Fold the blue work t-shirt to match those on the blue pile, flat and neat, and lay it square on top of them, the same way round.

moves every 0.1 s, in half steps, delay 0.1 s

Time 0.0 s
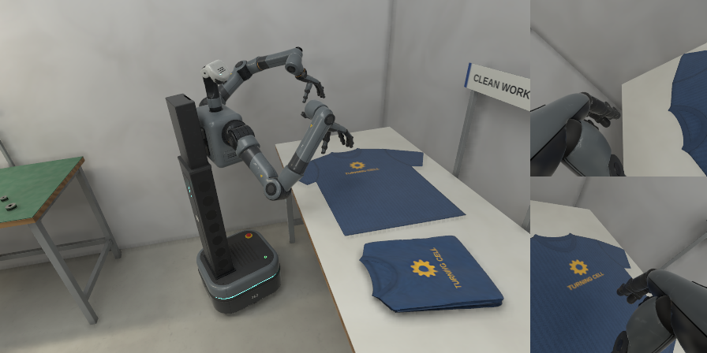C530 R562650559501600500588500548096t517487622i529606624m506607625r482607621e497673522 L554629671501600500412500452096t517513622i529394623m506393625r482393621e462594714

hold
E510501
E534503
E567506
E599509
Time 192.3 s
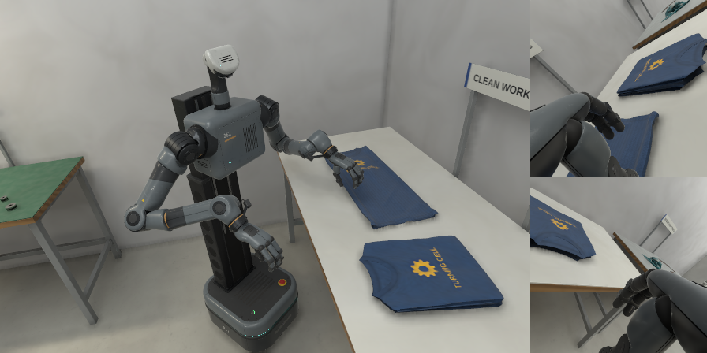C530 R483680429519597483572474436053t517512623i527581624m506581625r484581621e372662479 L570680526519597483428526565052t517487624i527419625m506419624r484419621e506670627

B500500416
B500500417
B500500418
B500500420
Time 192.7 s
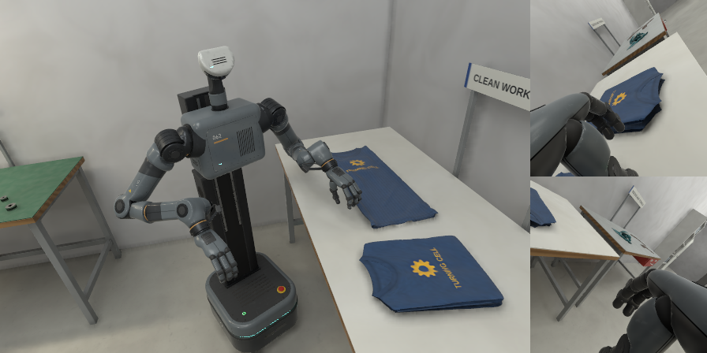C530 R449680423514597478553474420053t517512623i527581624m506581625r484581621e354662499 L558680495514597479447526581052t517487624i527419625m506419624r484419621e522670608

B500500423
B500500426
B500500430
B500500433
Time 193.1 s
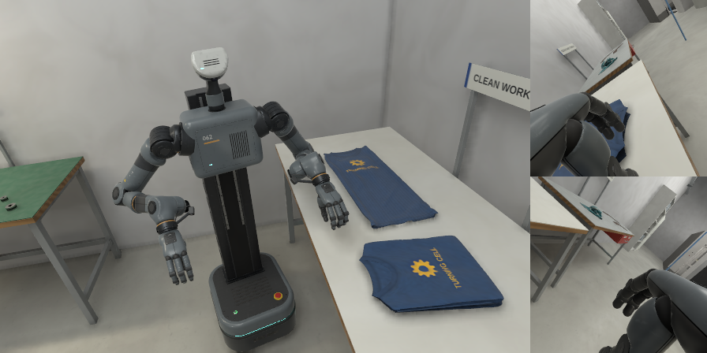C530 R417680426509597476533474409053t517512623i527581624m506581625r484581621e343662522 L540680469509597476468526591052t517487624i527419625m506419624r484419621e532670588

R502498501 B500500437
B500500441
B500500446
B500500451
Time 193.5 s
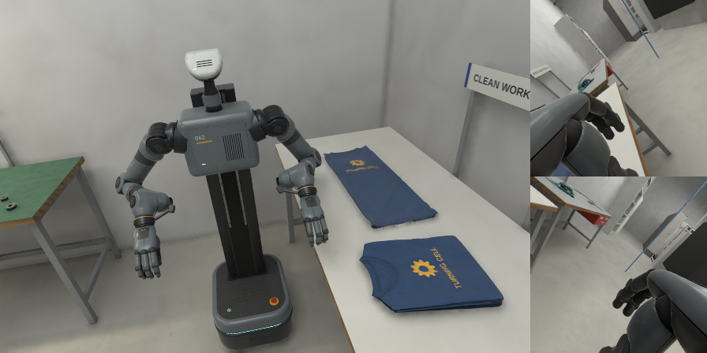C530 R392680433504597474515474405053t517512623i527581624m506581625r484581621e338662542 L521680452504597475486526596052t517487624i527419625m506419624r484419621e536670570

R500500498 B500500457
L502500500 B500500462
R502500500 B500500467
B500500472
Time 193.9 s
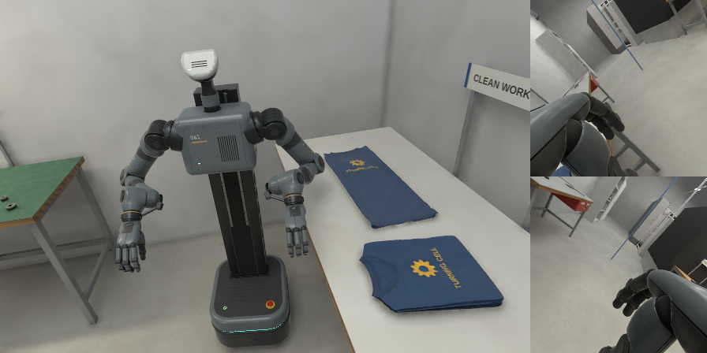C530 R376680441500597474501474403053t517512623i527581624m506581625r484581621e337662556 L506680442500597474499526597052t517487624i527419625m506419624r484419621e537670557

B500500479
L500500502 B500500485
R502500498 L502500502500498500500 B500500491
B499500496
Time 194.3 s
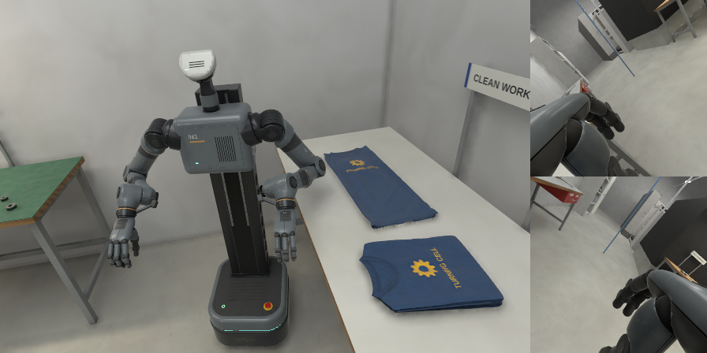C530 R368680446499597474495474404053t517512623i527581624m506581625r484581621e337662563 L498680438499597474506526596052t517487624i527419625m506419624r484419621e537670551

B493500500
B483500501
B472500501
B461500501
